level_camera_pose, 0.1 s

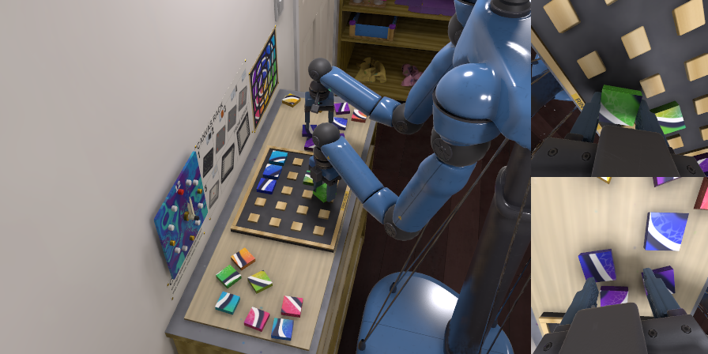R 115 1239 1488, 0 100 0, 100 0 -4, 67. L 110 1240 1164, 0 100 -1, -60 0 80, 50. Base. Camera 1299, -4 71 71, 100 6 0
R529810622500600500600500496067 L527810541500600499440500580050 B500500500

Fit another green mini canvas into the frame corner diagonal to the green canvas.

R538810635500600501600500501067 L533810554501600500422500563045
